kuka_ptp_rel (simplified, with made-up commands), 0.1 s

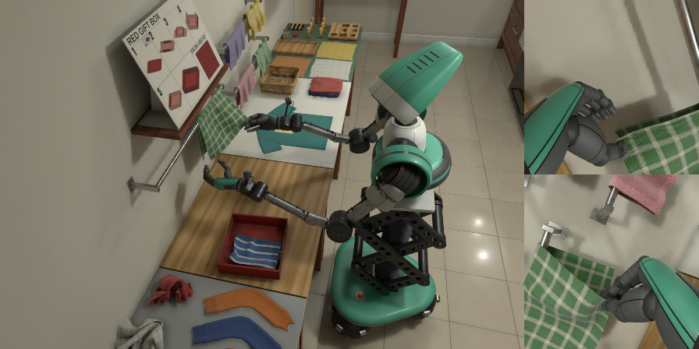R joints 32 11 -18 101 -7 -36 128, 681 -102 285, 72 68 13, 69 -69 -22, 0, tips 15 43 124, 22 51 126, 6 47 123, -13 47 122, -28 49 109. L joints 38 13 -10 80 32 -17 90, 739 168 261, 65 -74 19, -76 -62 17, 40, tips 15 -19 124, 21 -75 125, 4 -75 125, -12 -75 121, -28 -77 109. Torso joints 256. Base. Camera 195 1247 1303, 22 -70 -68, -97 -25 -6

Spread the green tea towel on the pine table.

R: PTP_REL {A1 0.07, A2 0.72, A3 -0.34, A4 1.16, A5 0.31, A6 -1.26, A7 0.40}
L: GRIP(40.6)
